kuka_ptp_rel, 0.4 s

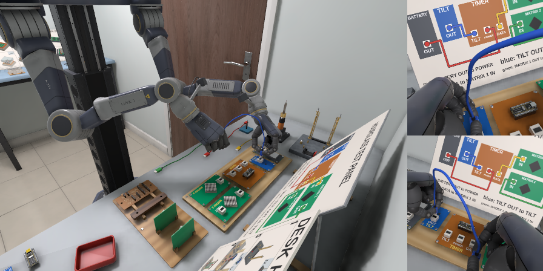R joints -2 40 -44 77 13 -66 56, 569 88 102, 1 39 -92, 100 -1 0, 0, tips 19 35 107, 19 53 108, 6 45 63, -10 44 56, -22 42 50. L joints -8 43 41 58 14 -65 -24, 665 211 52, 8 -44 -90, -100 -4 -7, 0, tips 18 -35 107, 19 -54 108, 7 -45 63, -10 -43 56, -22 -42 51. Torso joints 604. Base. Camera 913 -362 491, -57 63 -53, 74 68 1

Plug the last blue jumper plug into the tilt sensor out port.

R: PTP_REL {A1 0.06, A2 -0.06, A3 0.00, A4 0.11, A5 0.00, A6 -0.03, A7 -0.03}
L: PTP_REL {A1 3.18, A2 1.59, A3 -0.68, A4 -5.32, A5 2.89, A6 -1.42, A7 -7.30}
